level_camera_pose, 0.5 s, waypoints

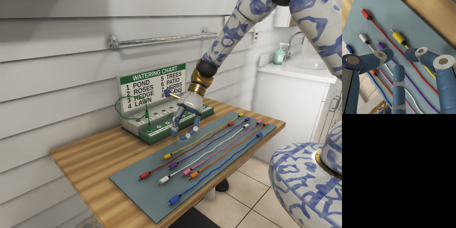R 17 364 630, -42 79 -45, 50 61 62, 19, tips 0 -18 146, 15 9 146, -16 9 146. Base. Camera 446, -1 42 91, 100 1 0
R504591408458579455550561562019t500500500i500500500m500500500 B500500500

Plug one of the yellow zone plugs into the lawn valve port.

R504593408458579455554562558020
